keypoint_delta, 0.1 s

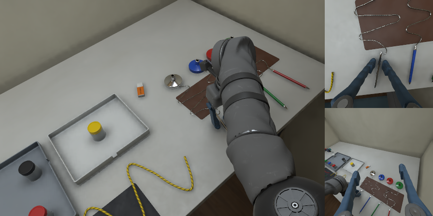R 230 231 628, -83 50 26, 30 0 95, 124. L 110 603 416, -1 100 5, 93 0 36, 21. Camera 618, -9 78 62, 99 11 0

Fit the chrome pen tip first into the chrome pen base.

R500500500 L499505500488500496513500506
